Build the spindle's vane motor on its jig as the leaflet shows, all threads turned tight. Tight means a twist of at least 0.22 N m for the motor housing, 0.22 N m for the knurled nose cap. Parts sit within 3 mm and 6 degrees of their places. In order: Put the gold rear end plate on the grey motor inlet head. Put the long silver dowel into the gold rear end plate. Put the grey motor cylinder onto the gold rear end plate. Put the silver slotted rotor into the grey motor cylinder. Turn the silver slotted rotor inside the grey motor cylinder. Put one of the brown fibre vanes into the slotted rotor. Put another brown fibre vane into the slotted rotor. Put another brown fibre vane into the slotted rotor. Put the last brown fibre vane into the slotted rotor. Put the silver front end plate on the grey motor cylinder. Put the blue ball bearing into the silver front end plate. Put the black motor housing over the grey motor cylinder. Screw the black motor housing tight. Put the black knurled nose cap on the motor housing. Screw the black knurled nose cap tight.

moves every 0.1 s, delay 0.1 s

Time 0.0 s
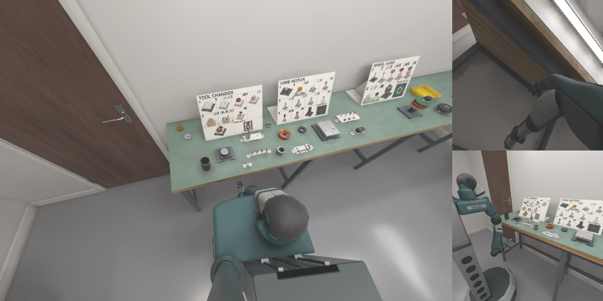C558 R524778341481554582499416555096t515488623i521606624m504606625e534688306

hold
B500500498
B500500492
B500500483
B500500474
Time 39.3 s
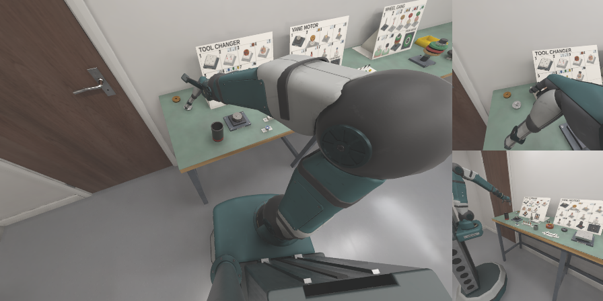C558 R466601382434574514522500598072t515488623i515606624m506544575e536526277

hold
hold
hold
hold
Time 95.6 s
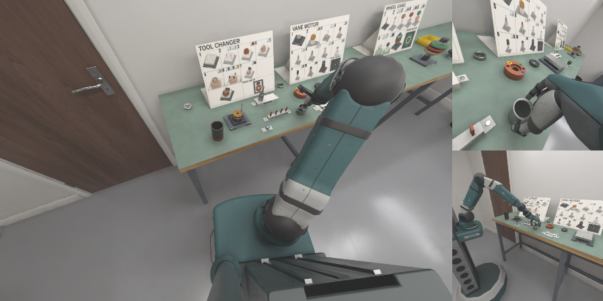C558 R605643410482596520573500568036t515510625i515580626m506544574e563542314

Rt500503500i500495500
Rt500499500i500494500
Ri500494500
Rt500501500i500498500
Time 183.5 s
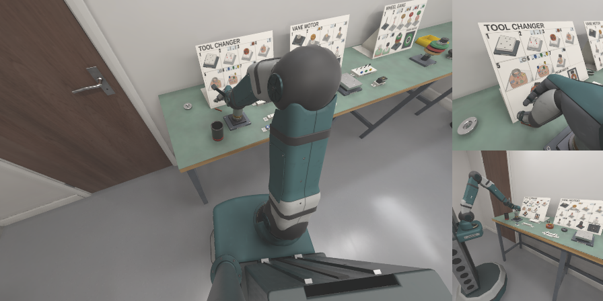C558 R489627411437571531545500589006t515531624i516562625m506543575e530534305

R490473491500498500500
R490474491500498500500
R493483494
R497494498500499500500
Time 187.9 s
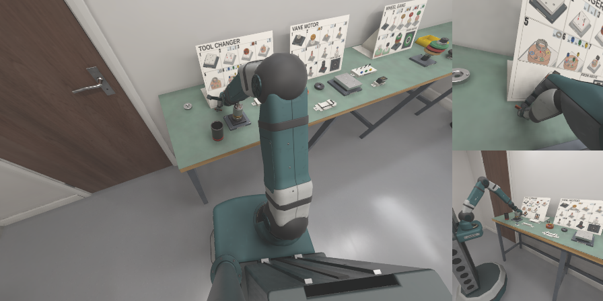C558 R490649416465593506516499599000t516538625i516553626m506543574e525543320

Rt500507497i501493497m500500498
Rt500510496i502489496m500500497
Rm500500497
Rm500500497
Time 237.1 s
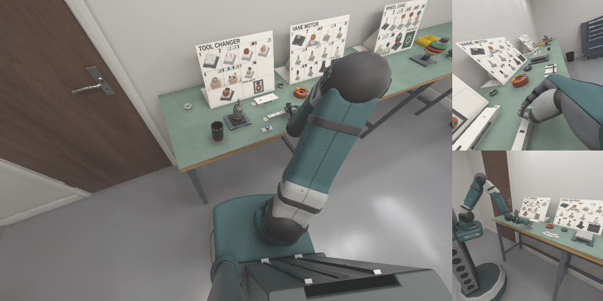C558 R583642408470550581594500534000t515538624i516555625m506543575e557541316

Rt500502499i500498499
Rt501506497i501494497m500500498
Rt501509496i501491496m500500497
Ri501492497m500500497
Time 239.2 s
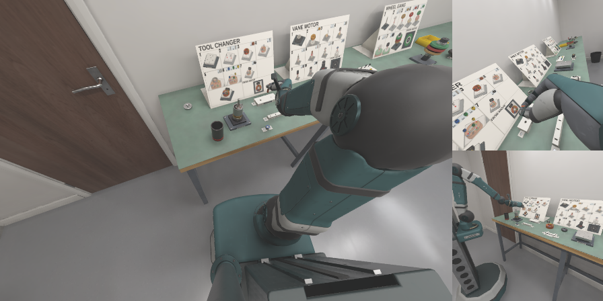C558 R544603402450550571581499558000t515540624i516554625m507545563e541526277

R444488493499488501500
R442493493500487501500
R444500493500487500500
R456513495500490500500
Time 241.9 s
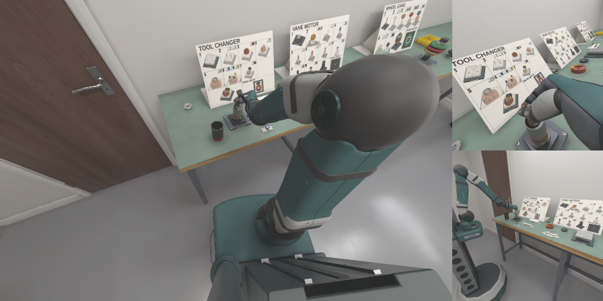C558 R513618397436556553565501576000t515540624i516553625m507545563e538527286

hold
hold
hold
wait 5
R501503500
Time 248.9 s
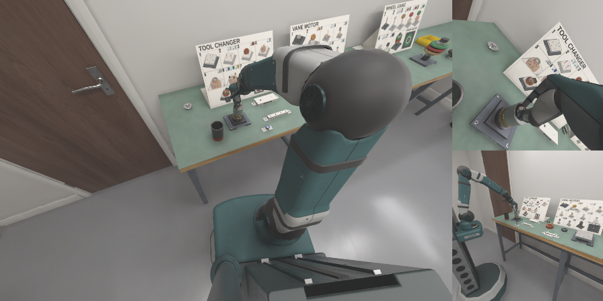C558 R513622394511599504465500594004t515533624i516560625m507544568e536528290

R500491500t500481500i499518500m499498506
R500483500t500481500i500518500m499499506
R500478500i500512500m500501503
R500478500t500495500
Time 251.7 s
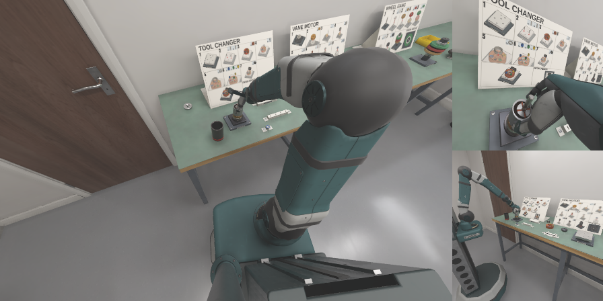C558 R516628396467594510530500595036t515512624i515582625m506543575e537528292

Ri500495500
Ri500495500
Ri500495500
Ri500495500
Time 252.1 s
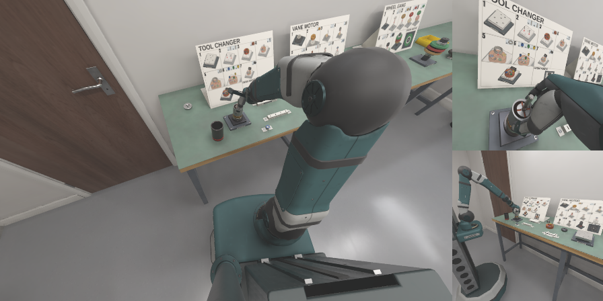C558 R517628396467594510530500595034t515510624i515576625m506543575e537528292

Ri500495500
Ri500495500
Ri500495500
Rt500503500i500498500
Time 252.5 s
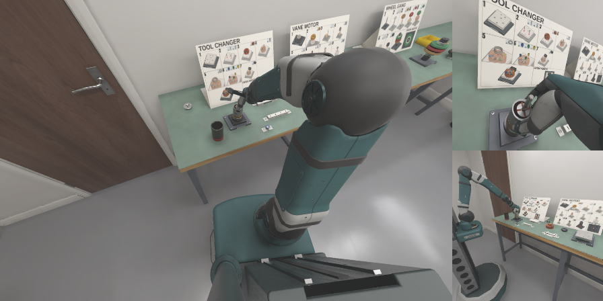C558 R517628396467594510530500595032t515510624i515571626m506543575e537528292

Rt500508500i500494499m500500498
Rt501513499i501490497m500500497
Rt501513499i502489497m500500497
Rt501514498i502488497m500500497
Rm500500497
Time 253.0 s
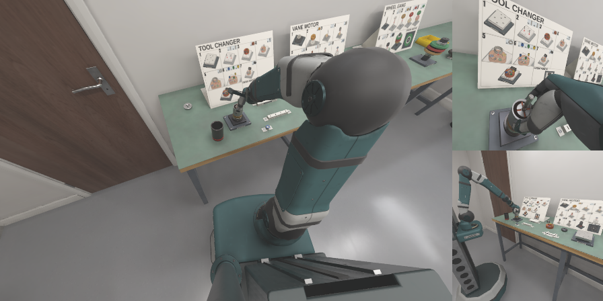C558 R516628396467594510530500595029t515512624i516570625m506544572e537528292

Rm500500497
Rm500500497
hold
R500499500499497497500t501513499m500500497
R499499500499494495500
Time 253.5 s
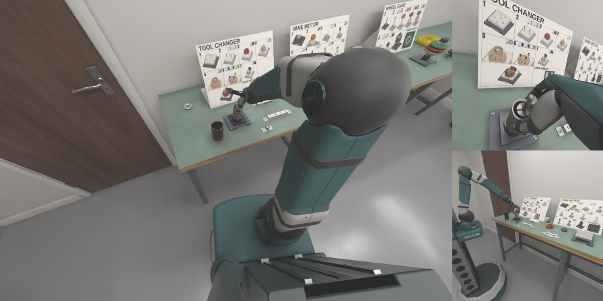C558 R517628396468594510530500596029t515513624i516570625m506544567e537528292

R499499499499492494500m500500497
R499499499499492493500
R499499499498492493500
R499499500499493494500m500501499
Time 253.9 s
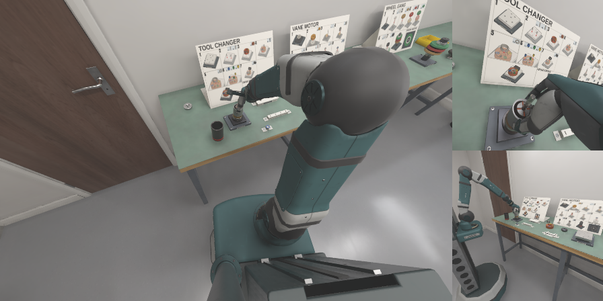C558 R517628396475597506520500598029t516513624i516570625m506544564e537528292

R500499500500495496500
hold
R500499500500500500500
hold
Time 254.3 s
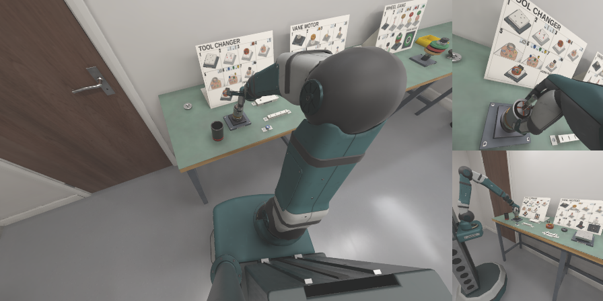C558 R517628396480598503513500599030t516513624i516570625m506545563e537528292

hold
hold
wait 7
R501499500500503503500
R501499500501507505500
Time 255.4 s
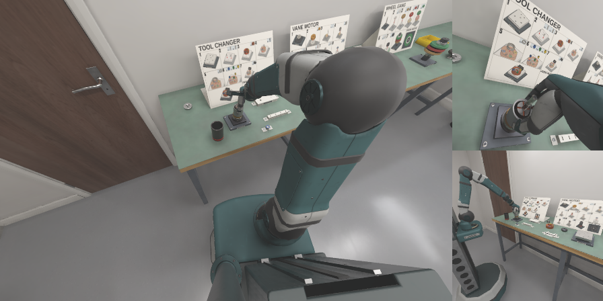C558 R516628396479598503513500599030t516513624i516570625m506545563e537528292

R501499500501508506500
R501500500501508507500
R501500501502508507500
R501499500502507506500
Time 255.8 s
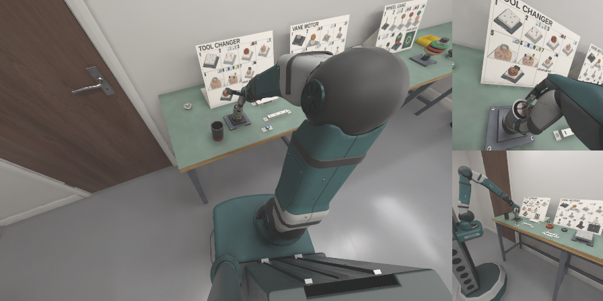C558 R516628396471595507525500597030t515513624i516570625m506545563e537528292

R501499500501505504500
hold
hold
hold
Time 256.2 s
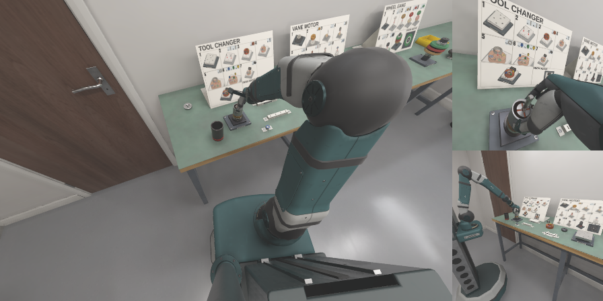C558 R517628396467594510531500595030t515513624i516570625m506545563e537528291

Rt501510499i501491498
Rt500503500i500497500
Rt500499500i500501500
Rt500497500i500503500
Rt500495500i500505500
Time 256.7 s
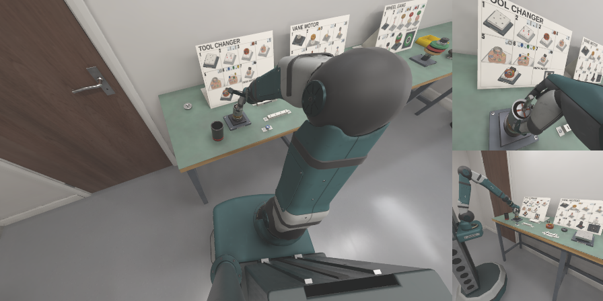C558 R517628396467594511531500595033t515511624i516572625m506545563e537528291

Rt500490500i500515500m500499505
Rt500495500i500513500m500500506
Rt500501500m500500506
Rt500503500m500500506
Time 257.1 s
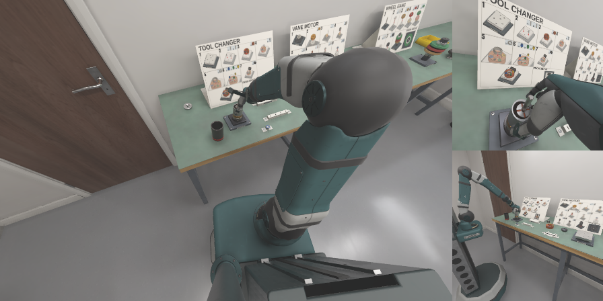C558 R517628396467594511531500595046t515504624i516585625m506544568e537528291

Rm500499505
R500498500t500501500
R500489499
R500478499500501501500t500499500i500501500
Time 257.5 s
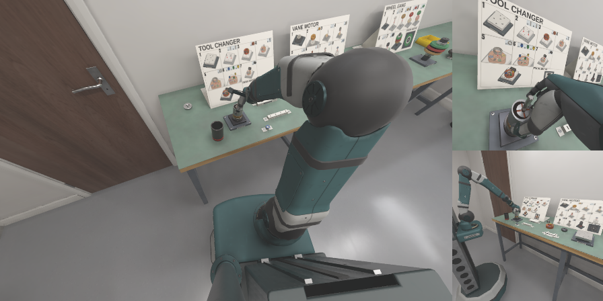C558 R517626396467594510531500595043t515507624i516586625m506543574e537528290

R501475499502505504500t500499500
R502478499503509508500
R502480498504511510500
R502481498504510510500
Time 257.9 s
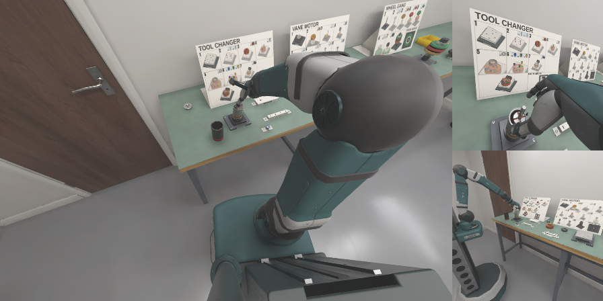C558 R517616396459590518540500591044t515506624i516587625m506543574e538526283

R501487499503506506500
hold
hold
R500500500500500500500
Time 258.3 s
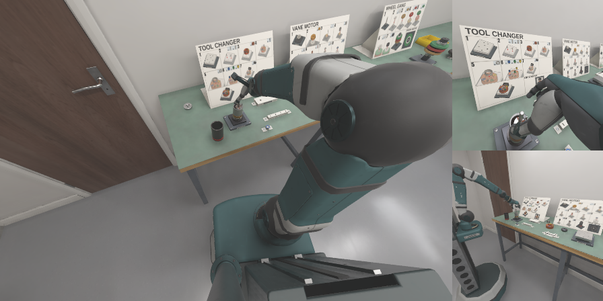C558 R517613396456587523545500589044t515506624i516587625m506543574e539526280

hold
hold
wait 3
R483491507501499503500
R464483514502497505500
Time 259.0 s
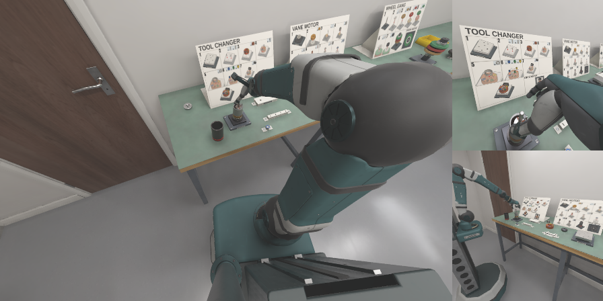C558 R516613396455587523545500589044t515506624i516587625m506543574e538526281

R452488518503496507500
R448498519504496508500
R446507520504496508500
R445512520504496508500
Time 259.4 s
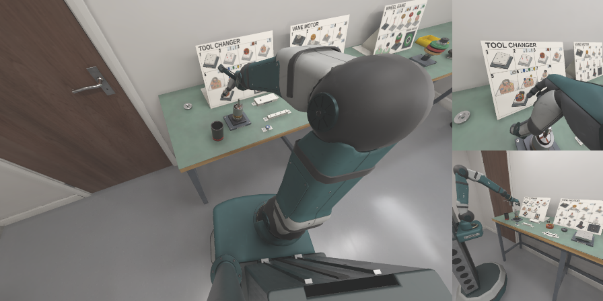C558 R500609403447582524541500591044t515506624i516587625m506543574e536527287

R446516519503496508500
R448518518503497508500
R449522518503497508500
R450526518503497508500
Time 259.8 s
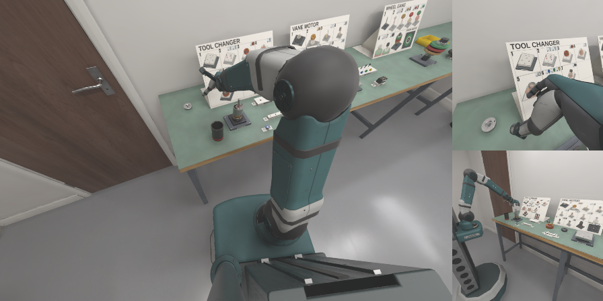C558 R475615412437574524536500593044t515506624i516587625m506543574e526534304

R452530517503497508500
R456534516503498507500
R462540514503498506500
R469544511502498505500
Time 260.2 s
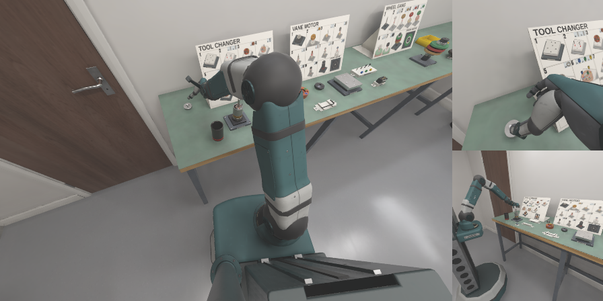C558 R456628420429566524532500595044t515506624i516587625m506543574e516544318

R480539507501499504500
R491529503
R498515501501500501500
R500505500
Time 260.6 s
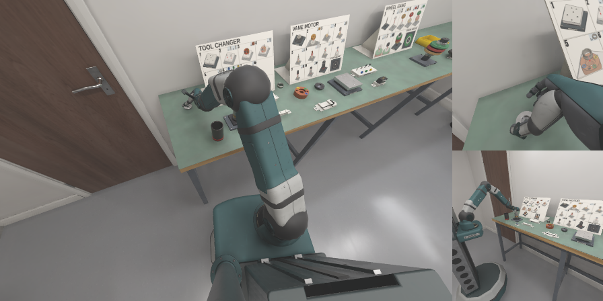C558 R448641422426563523531501595044t515506624i516587625m506543574e511551324

R501501500
hold
hold
hold
R501507500
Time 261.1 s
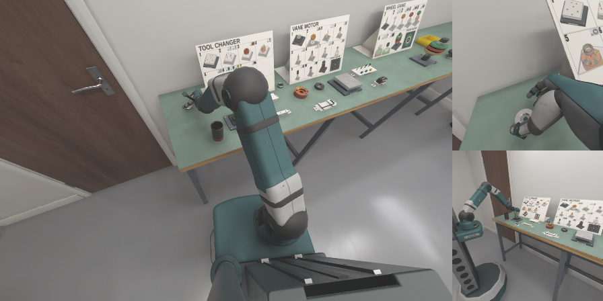C558 R448643422426563524531500595044t515506624i516587625m506543574e511552325

R501513500
R501517500
R500515500
R500510500
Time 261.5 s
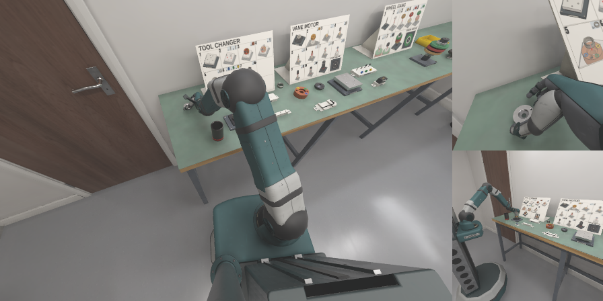C558 R449648422426563524531500595044t515506624i516587625m506543574e509555327

hold
hold
Rt500505500i500495500
hold
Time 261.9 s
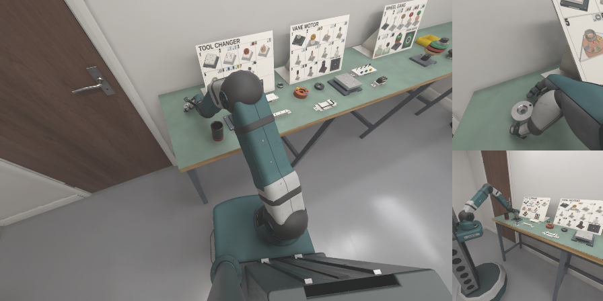C558 R448650422426563524531500595044t515506624i516587625m506543574e509556328

Ri500495500
Rt499504500i499495500
Rt499504500i499495500
Ri500495500
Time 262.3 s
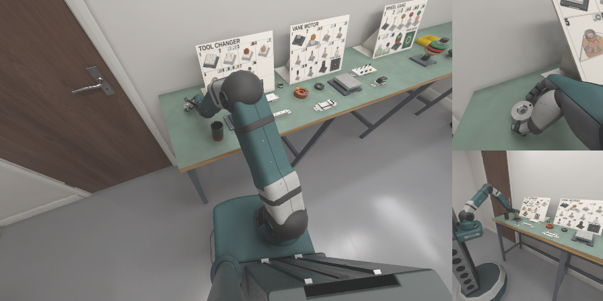C558 R448650422426563524531500595035t516511624i515580625m506543574e509556328

Rt500499500i500495500
Ri500495500
Ri500495500
Ri500495500
Ri500495500
Rt499504500i500497500
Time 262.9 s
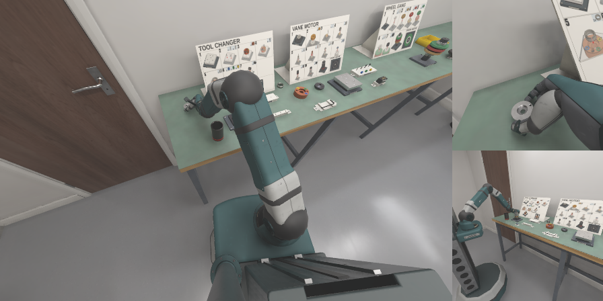C558 R448650422426563524531500595032t516510624i515572626m506543574e509556328

Rt500509500i501494499m500500498
Rt500513499i501490498m500500497
Rt500511499m500500497
Rt500513498i501488497m500500497
Rm500500497
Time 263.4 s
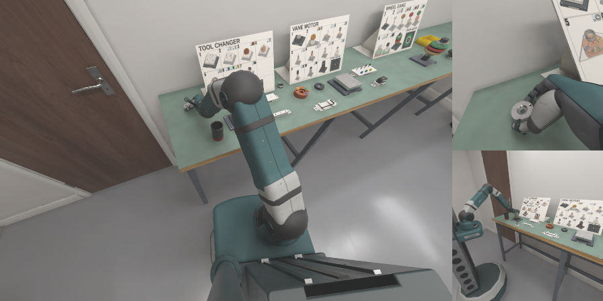C558 R448650422426563524531500595029t516513625i515571626m506543571e509556328

Rt500512499m500500497
Ri501489498m500500497
hold
Rm500500497
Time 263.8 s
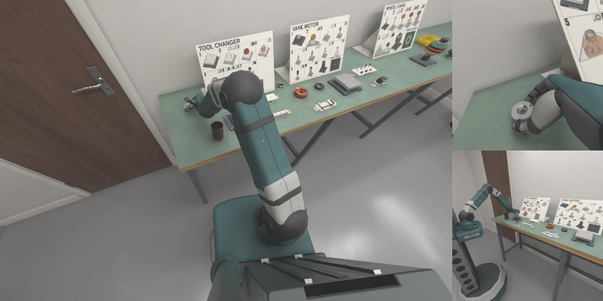C558 R448650422426563524531500595029t516513624i515571625m506543567e509556328

R500501500
hold
Rm500501498
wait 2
R499500502497496490500
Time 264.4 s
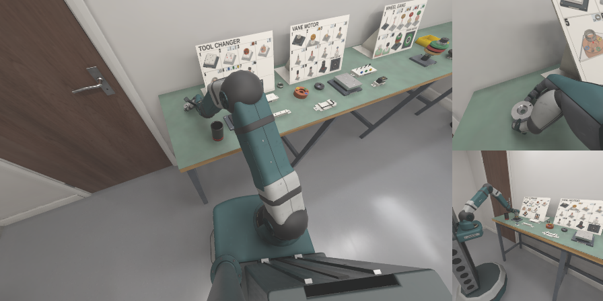C558 R448650422426563524531500595029t516513624i515571626m506544563e509556328

R498499503495490481500
R497498503495487477500
R496499502496485477500
R496500502497483478500
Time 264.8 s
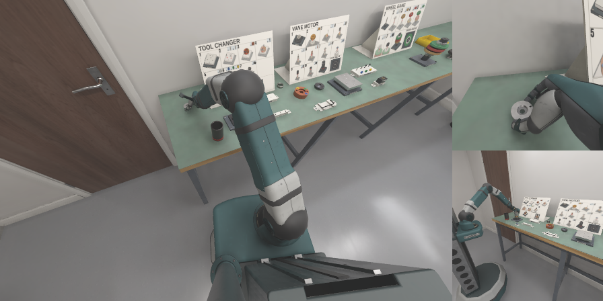C558 R448649423445583508514500599030t516513625i515571625m506544563e509555327

R496500501498483480500
R497501501499489488500
R498502500500497497500
R499503499500503504500
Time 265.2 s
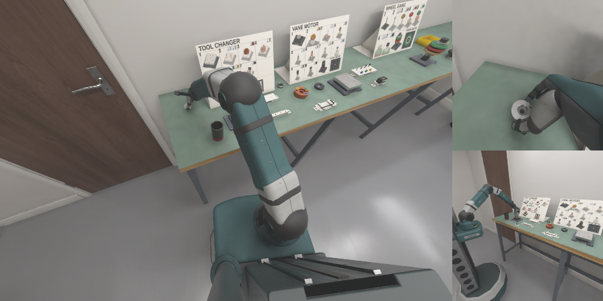C558 R448649423461592499499500600029t516513625i515571625m506544563e508557328

R500503499500506507500
R500503499500505505500
hold
hold
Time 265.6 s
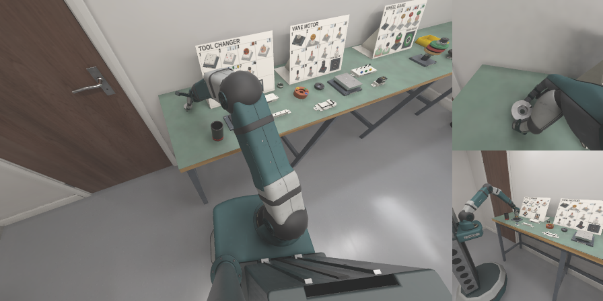C558 R448649423455589502504500600029t515513625i515571626m506544563e509556328

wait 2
R500493500
R501481500
R506463498501501501500
R513451495501502501500t501511499m500501500
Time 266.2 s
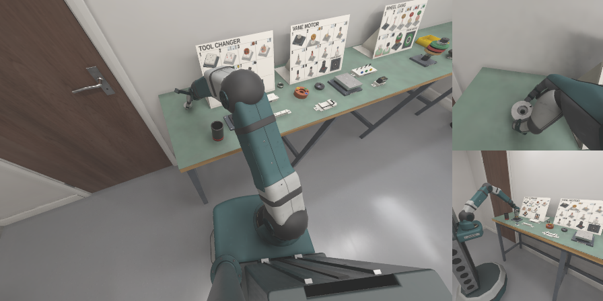C558 R449642422455589502505500600029t515513625i515571626m506544563e511552325

R522450492500503500500t501512499
R529456489500503500500
R535461487500504500500
R539465484500505500500
